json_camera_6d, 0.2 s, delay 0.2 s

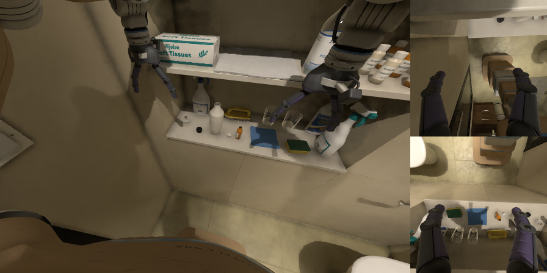R 263 -39 374, 0 67 74, -97 -18 17, 126, tips 0 -74 146, 0 74 147. L -178 -158 483, 0 67 74, 97 18 -17, 126, tips 0 75 146, 0 -74 147. Camera 557, 0 -67 -74
{"right": {"position": [0.263, -0.039, 0.374], "rotation": [-0.249, 0.716, -0.652, -0.969, -0.183, 0.168], "gripper": 0.126, "thumb": [0.000, -0.074, 0.146], "index": [0.000, 0.074, 0.147]}, "left": {"position": [-0.178, -0.158, 0.483], "rotation": [0.250, -0.715, 0.653, 0.968, 0.184, -0.168], "gripper": 0.126, "thumb": [0.000, 0.075, 0.146], "index": [0.000, -0.074, 0.147]}}

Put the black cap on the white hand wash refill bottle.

{"right": {"position": [0.263, -0.021, 0.393], "rotation": [-0.249, 0.717, -0.652, -0.969, -0.183, 0.168], "gripper": 0.126, "thumb": [0.000, -0.074, 0.146], "index": [0.000, 0.074, 0.147]}, "left": {"position": [-0.178, -0.140, 0.502], "rotation": [0.250, -0.716, 0.652, 0.968, 0.184, -0.169], "gripper": 0.126, "thumb": [0.000, 0.075, 0.146], "index": [0.000, -0.074, 0.147]}}
